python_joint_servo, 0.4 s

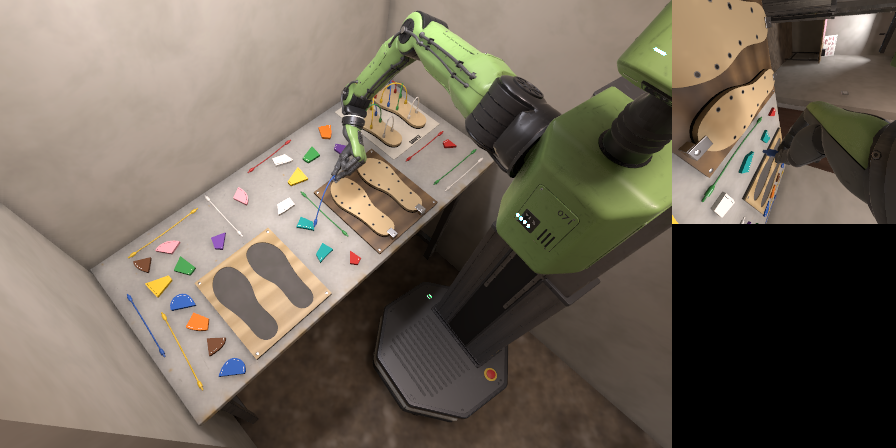R joints -61 68 66 68 -39, 182 -502 126, 81 6 -58, -12 99 -6, 0, tips 15 41 125, 16 55 127, 7 44 68, -10 42 60. Torso joints 846. Base. Camera 582 95 1105, -27 -41 -87, -84 54 1
arm.servo_j([-1.067, 1.184, 1.156, 1.182, -0.673])
arm.gripper.move(0.000)
arm.move_thumb(0.015, 0.041, 0.125)
arm.move_index(0.016, 0.055, 0.127)
arm.move_middle(0.007, 0.044, 0.068)
arm.move_ring(-0.010, 0.042, 0.060)
torso.move(0.846)
base.move(0.000, 0.000, 0.000)

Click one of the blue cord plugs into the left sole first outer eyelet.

arm.servo_j([-0.888, 0.976, 1.023, 1.252, -0.564])
arm.move_thumb(0.015, 0.050, 0.123)
arm.move_index(0.017, 0.048, 0.124)
arm.move_middle(0.007, 0.044, 0.067)
